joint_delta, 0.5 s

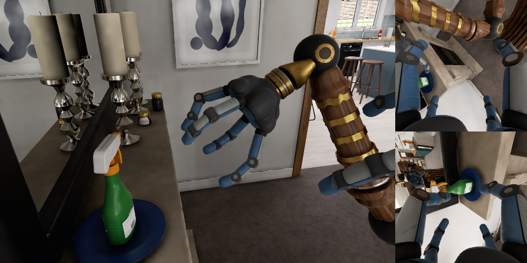R joints -41 55 33 117 -31 -101 -153, 811 -120 204, 82 0 -57, -40 72 -57, 119, tips 0 -47 179, 72 0 179, 0 92 179, -62 0 179. L joints 53 88 -56 112 -63 88 -117, 585 126 247, 1 -59 -80, -100 5 -5, 195, tips 0 110 179, 110 0 179, 0 -110 179, -110 0 179. Torso joints 393. Camera 893 340 443, -15 -90 -42, -98 18 -3

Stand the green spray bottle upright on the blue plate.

R501505499498496493499499t500500500i500500500m500500500r500500500 L500499500500500500500500
